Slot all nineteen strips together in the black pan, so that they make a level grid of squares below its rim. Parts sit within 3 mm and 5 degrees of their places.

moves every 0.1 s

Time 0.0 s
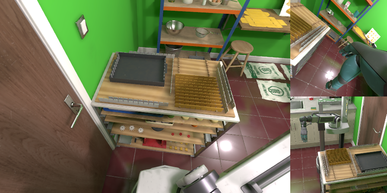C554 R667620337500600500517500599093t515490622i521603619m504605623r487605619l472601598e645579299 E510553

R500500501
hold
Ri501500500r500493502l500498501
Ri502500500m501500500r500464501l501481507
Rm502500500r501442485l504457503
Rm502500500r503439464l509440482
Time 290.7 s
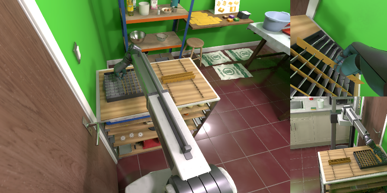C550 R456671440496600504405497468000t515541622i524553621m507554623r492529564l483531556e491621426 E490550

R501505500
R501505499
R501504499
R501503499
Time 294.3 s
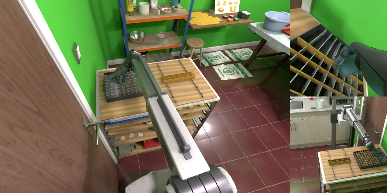C550 R455680439498600501403498476000t515540623i524554621m507554624r492529564l483531556e490629425 E490550

Rr499500500
Rt500500499i500501500r499500500
Rt500500499i500501500m500501499r500501500
Rt500498500i500503501m500503500r500500499
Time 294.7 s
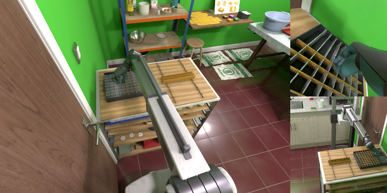C550 R455680439498600501403498476001t515539622i524555621m508555623r492529564l483531556e490629425 E490550

Rt500496500i500504501m501504500
Rt500497500m500503500r500500503l500501504
Ri500501500r500501505l500500505
Rl500501504
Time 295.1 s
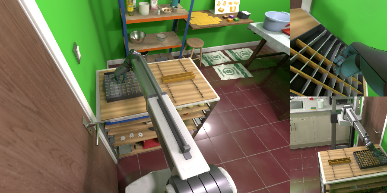C550 R455680439498600501403498476008t515536622i524558622m508559623r492529568l482531560e490629425 E490550

Rr500500503l500500502
Rr500500502l500500502
Rr500500502l500500502
Rl500500503
R501497501i500501500m499500500r499502508l500502507
R502488501r499501503l500501505
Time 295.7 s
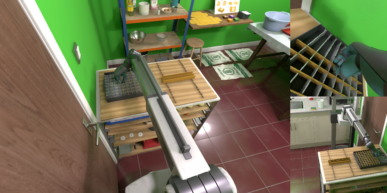C550 R455679440498600501403498476008t515536622i524559622m507559623r492530575l482532566e490629425 E490550

R505478501500501500500m499500500r500501503
R518474502500507500500i500499500r500501502l500501502
R532477504500512500500i500500501
R543486505500517501500
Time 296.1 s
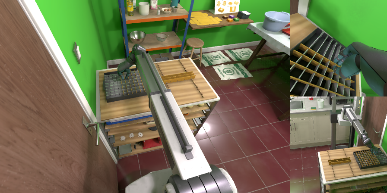C550 R464669441498600502401498488008t515536622i524559622m507559623r491532577l482533569e497620423 E490550

R548495506500519501500l500500501
R551499507500520501500l500500502
R551500507500520500500l500500501
R550500506500520500500
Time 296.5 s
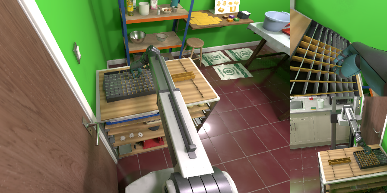C550 R485669443497600502402497517008t515536622i524559622m506559623r491532578l482533570e516620417 E490550

R550500506500519500500l500500501
R550500506500519500500
R550500506500520500500
R550500506500520501500
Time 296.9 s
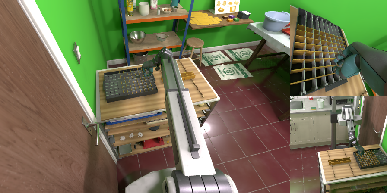C550 R506669446497600503410496544008t515536622i524559622m506559623r491532578l481532570e533620412 E490550

R550500507500520501500
R550500507500520500500
R550500506501520500500
R549500506501520500500
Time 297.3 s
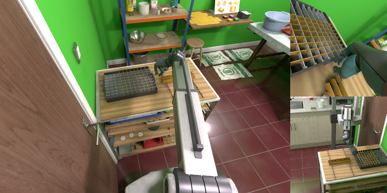C550 R526669449496600504427494568008t515536622i524559622m506559623r491532578l481532570e548620406 E490550

R549500506500520500500
R549500506500519500500
R550500506501519500500
R550501507501520500500
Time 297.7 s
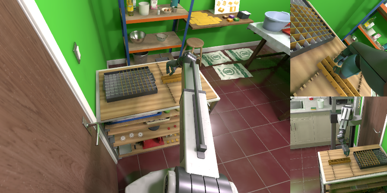C550 R547669452496600506449493586008t515536622i524559622m506559623r491532578l481532570e561620403 E490550

R549501507500520499500
R546504506500519499500
R542509505501517500500
R527515504501511500500
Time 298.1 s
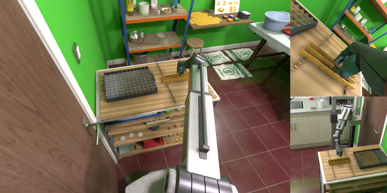C550 R566671454497600507473493596008t515536622i524559622m506559623r491532578l481532570e571622401 E490550

R512518502500505499500
R502513501
hold
hold
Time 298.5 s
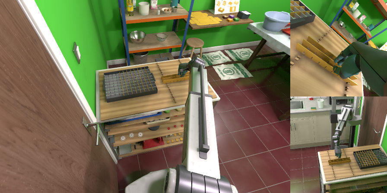C550 R567676455498600507475493597008t515536622i524559622m506559623r491532578l481532570e573626401 E490550

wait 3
R499500501
hold
hold
R500501500
hold
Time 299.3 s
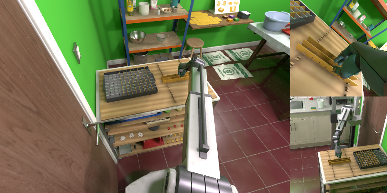C550 R567676455499600507475493597008t515536622i524559622m506559623r491532578l481532570e572626401 E490550

R500501500
R500506501500501500500
R500512501
R500514500
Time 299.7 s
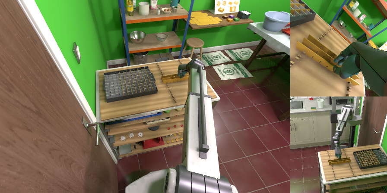C550 R567679455499600507476493597008t515536622i524559622m506559623r491532578l481532570e572629401 E490550

R500513500
R500512500
R500510500
hold
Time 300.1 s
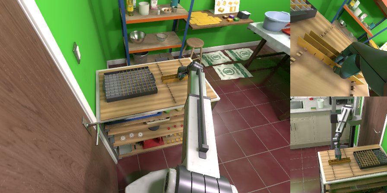C550 R567683454499600507476493597008t515536622i524559622m506559623r491532578l481532570e572633401 E490550

R500502501
Rt500502500i500498500m500498500
Rt500505500i500495499m500494500
hold
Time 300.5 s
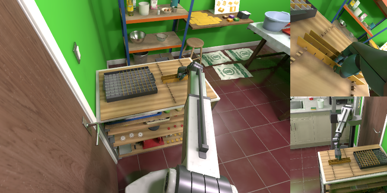C550 R567684455499600507476493597002t515539622i524556622m507556623r491532578l481532570e572633401 E490550

Rt500505500i500495499m500494500
Rt500501499i500499500m500499499
Rt501505498i499499500m499498499r500499497l501500498
Rm499498498r500499496l501499497
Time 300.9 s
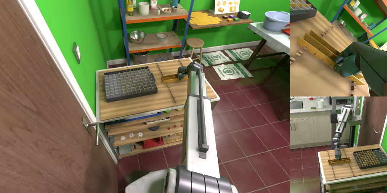C550 R567684455499600507476493597000t515540622i523555621m506554623r491531577l482532569e572633401 E490550

Rt501506498i500498499m500496498r500499496l501499496
Rr500499496l501499497
R500499500t501507497i500497499m500495498r500499496l501500497
R500496500t501512495i499495498m499493497r500499496l501500497
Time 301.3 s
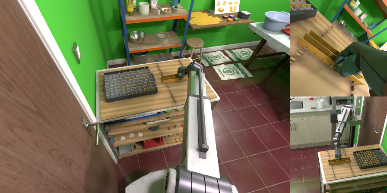C550 R567683454499600507476493597000t515540622i524554621m507554623r492530573l482531565e572633401 E490550

R500491500t502516494i498493498m499491497r500499496l501500496
R500483501m499491496r500499496l501500496
R500476501r500499496l501500496
R500474500r500499496l501500496
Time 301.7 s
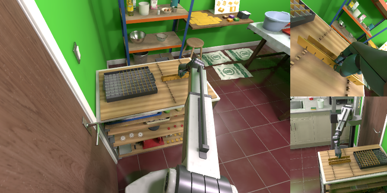C550 R567676454499600507476493597000t515541622i523553621m507553623r492529568l483531560e572628401 E490550

R500477500t502515493r500500496
R500487501
Rr500500497
hold
hold
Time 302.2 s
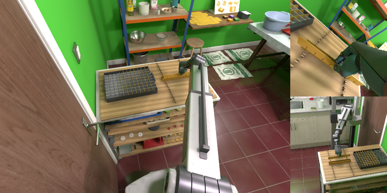C550 R567671455499600507476493597000t515541622i523553621m507553623r492529565l483531557e572623401 E490550

R496490500500499500500
R489481499500496500500
R474483497500490500500
R460491495500485499500
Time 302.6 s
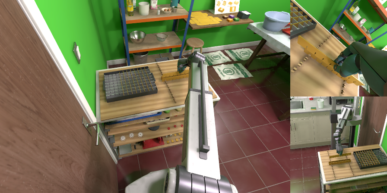C550 R562666454498600507469493595000t515541622i523553621m507553623r492529565l483531557e569618401 E490550

R452497494500482499500
R449499494499481499500
R449500494499480500500
R449500494500480500500
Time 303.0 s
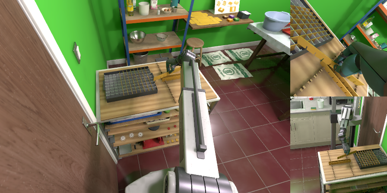C550 R541665451499600506445494583000t515541622i523553621m507553623r492529565l483531557e557617402 E490550

R449501494500480500500
R449501494500480500500
R450501494500480500500
R449500494500481499500
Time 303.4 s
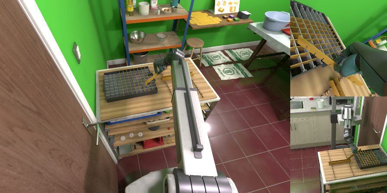C550 R520665448498600506424495564000t515541622i523553621m507553623r492529565l483531557e544617405 E490550

R449500494500481499500
R449500494500480500500
R450500494500480500500
R450500495500481500500
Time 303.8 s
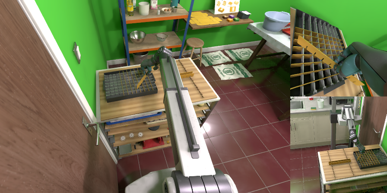C550 R498665445498600506408496540000t515541622i523553621m507553623r492529565l483531557e528617409 E490550

R450500495500481500500
R450500494500480500500
R449500494500480500500
R449500494500481500500
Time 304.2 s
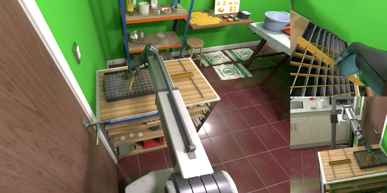C550 R477665442498600506401497513000t515541622i523553621m507553623r492529565l483531557e511616414 E490550

R450500494501481500500
R451500494501481500500
R453500494501481500500
R457502495500483500500
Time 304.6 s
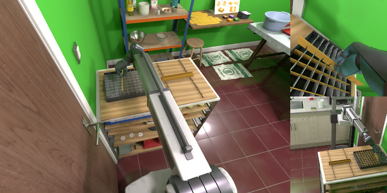C550 R456665439497600506401498485000t515541622i523553621m507553623r492529565l483531557e492616419 E490550

R471507496500489501500
R486512498500495501500
R496509500500498501500
R500503501
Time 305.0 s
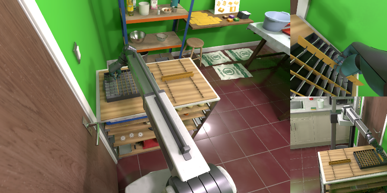C550 R447669437496600506403498474000t515541622i523553621m507553623r492529565l483531557e484620422 E490550

Rt501515493i499495498m499491495r500500498
hold
hold
hold
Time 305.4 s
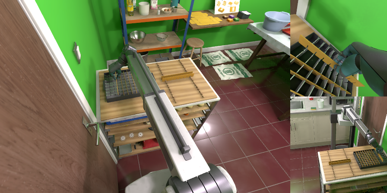C550 R448669438496600506403497474000t515541622i524554621m508553623r492528564l483531557e484620422 E490550

R502499500
hold
R502499500
hold
hold
